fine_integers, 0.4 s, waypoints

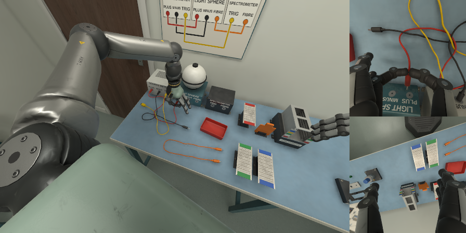R 495 -260 1171, 0 0 -100, 0 100 0, 126, tips 0 -75 145, 23 74 147, 0 74 147, -23 74 147. L 558 324 921, -3 -8 -100, -17 98 -7, 0, tips 0 11 129, 23 -80 144, 0 -6 131, -23 -80 144. Base. Head 33 51. Camera 118 43 1476, 52 34 -78, 55 -84 0
49483,-25952,117060,-7,-31408,8,12610,0,-7530,14509,2303,7363,14674,0,7363,14674,-2303,7363,14674,55821,32443,92125,2631,-30924,1143,0,0,1129,12919,2303,-8005,14412,0,-610,13103,-2303,-8007,14411,0,0,0,5772,8926

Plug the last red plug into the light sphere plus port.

49532,-25981,117017,-9,-31415,3,12610,0,-7528,14510,2303,7360,14675,0,7360,14675,-2303,7360,14675,58413,33810,89805,2859,-30564,1065,0,0,419,12487,2303,-7908,14461,0,644,12316,-2303,-7910,14459,-1,2,-1,5741,8929
